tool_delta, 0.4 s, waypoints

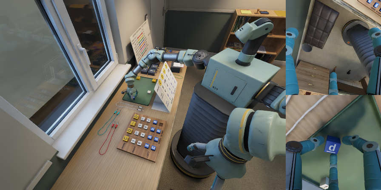R -157 989 904, 0 100 0, -3 0 100, 43, tips 0 -30 147, 25 15 147, -26 15 147. L 182 468 117, 0 100 0, -59 0 81, 142, tips 0 82 147, 71 -41 147, -71 -41 147. Base. Camera 1820, -4 73 68, 100 6 0

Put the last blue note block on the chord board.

R501499502500500500475t500505499i494497499m506496499 L500500500500500500500 B500500500
